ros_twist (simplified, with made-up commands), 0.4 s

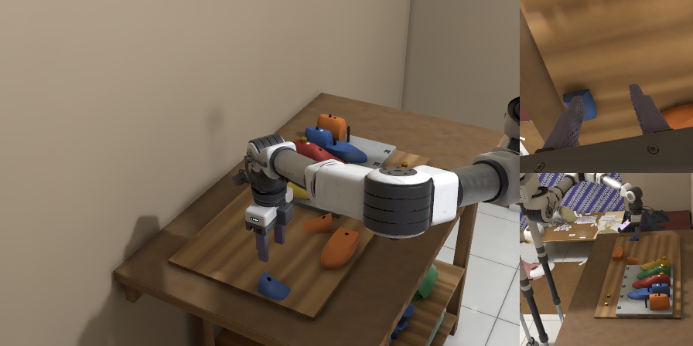R 697 134 77, 0 0 -100, -7 -100 0, 54. Base. Camera 199 1065 928, 41 -74 -54, -89 -46 -4

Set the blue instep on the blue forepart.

twist: {linear: {x: -0.008, y: 0.110, z: -0.022}, angular: {x: 0.00, y: 0.00, z: 0.00}}
gripper: {position: 0.054}
cmd_vel: {linear: {x: 0.000, y: 0.000}, angular: {z: 0.000}}
